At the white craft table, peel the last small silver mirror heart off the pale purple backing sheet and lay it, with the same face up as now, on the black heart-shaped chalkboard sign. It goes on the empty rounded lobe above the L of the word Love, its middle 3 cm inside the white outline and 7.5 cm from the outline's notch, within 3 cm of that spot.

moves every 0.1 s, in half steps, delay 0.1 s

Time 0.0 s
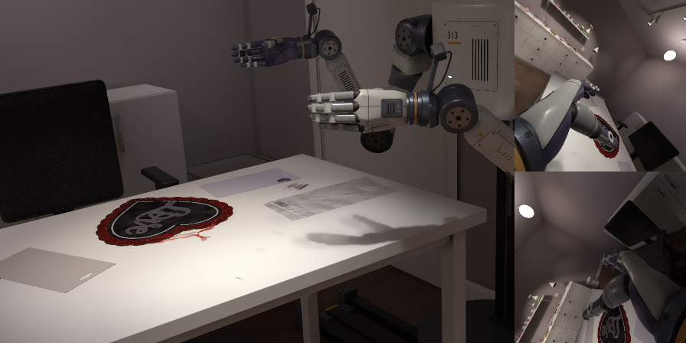C517 R493546704427493432431512572096t515488623i521606624m504606625r487607622l472604602e582619735 L532560561430507572571517568096t515512623i521394624m504394625r487393622l472396602e646616553

hold
Rm500498500
Ri498500500m500481499r500489501l500498501
Ri496500500m500456485r500458494l502476507
Ri495500500m502444462r502436467l506446496
Rm502457456r503448447l507438468
Ri498500500m502481468r502476454l504461454
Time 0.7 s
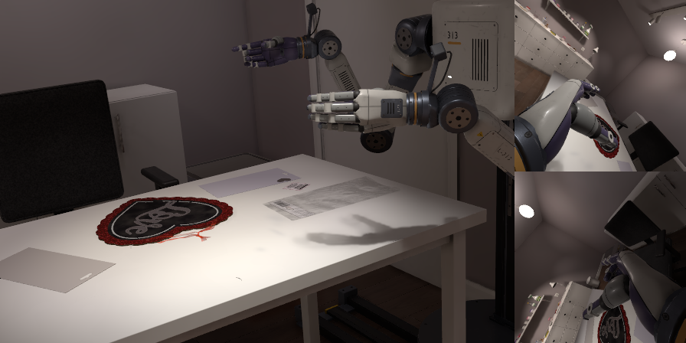C517 R493546704427493432431512572076t515488623i517605624m505554601r488552604l476565606e582619735 L532560561430507572571517568096t515512623i521394624m504394625r487393622l472396602e646616553

Rm501495486r501496475l502487462
Rm500499493r500500493l500501483
Rt500501500i499499500m500500495r500500496
R503510497506496500500t500511501i499489501l501500498
R506526493517490496500t500512501r500500499
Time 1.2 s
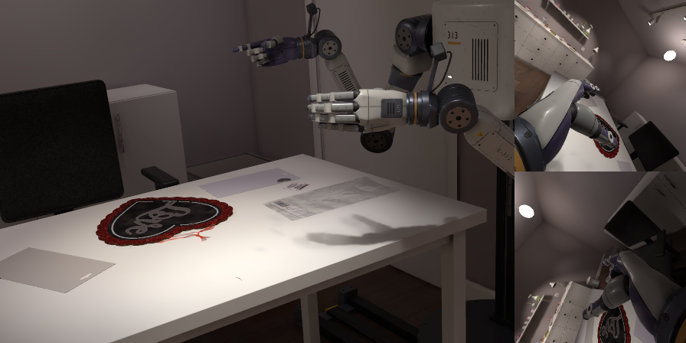C517 R493546704427494431431512572070t515489623i515604624m506544575r490540567l478539561e582619735 L532560561430507572571517568096t515512623i521394624m504394625r487393622l472396602e646616553

R509538490526486494500t500514499i500485496
R509544488531484493500t500512494i500487489
R510548486533482492500t500513486i501486483
R510548484533480492500t501511484i501492488
R510548484533480494500t500504491i501497493
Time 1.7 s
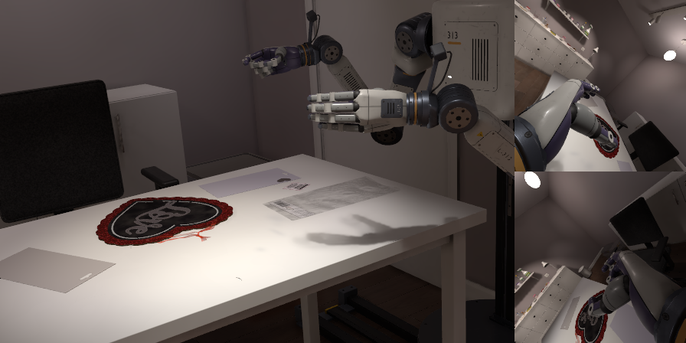C517 R496557700438516423422498563035t515511615i515580612m506544574r490540566l479539560e591616744 L532560561430507572572517568096t515512623i521394624m504394625r487393622l472396602e646616553

R508548484533482494500t500502497i499500500e530468545
R508546484533482494500t499505499i500496499m500500498r500500499l500500498
R511548482535482492500t500501500i500499500m501500500r500501500l500500499
R511548482533482492500t500505499i501495498m500500499r500500499l500500499
R509550482533482492500t501500498i500501499m500500501r500500501l500500501
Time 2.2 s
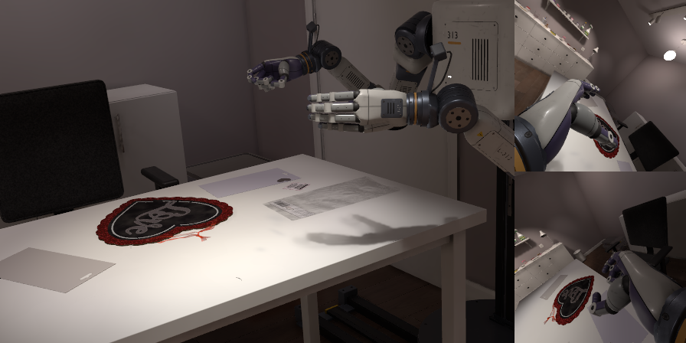C517 R499571696453543423412486546028t516517609i516576608m506544574r490540566l479539559e598608755 L532560561430507572572517568096t515512623i521394624m504394625r487393622l472396602e646616553

R509548482533480492500
R511548480535480492500
R511548480534482494500
R509548480533482494500
R509548480533482492500
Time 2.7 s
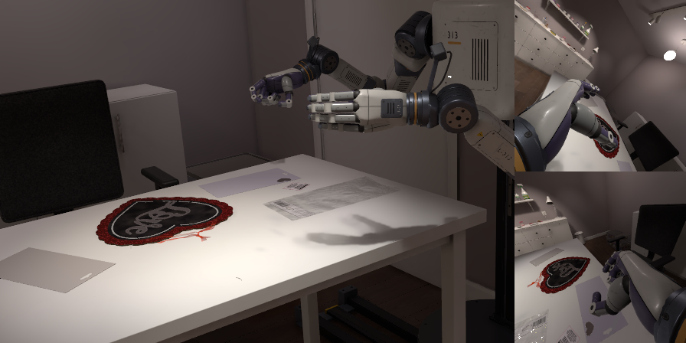C517 R502585691469568434405480525028t516517607i516577607m506544574r490540567l479539560e598599763 L532560561430507572571517568096t515512623i521394624m504394625r487393622l472396602e646616553

R509548480533482492500
R509550480533482492500e469458523
R509550480533482494500e465456522
R509550480533482494500
R509550480533482492500
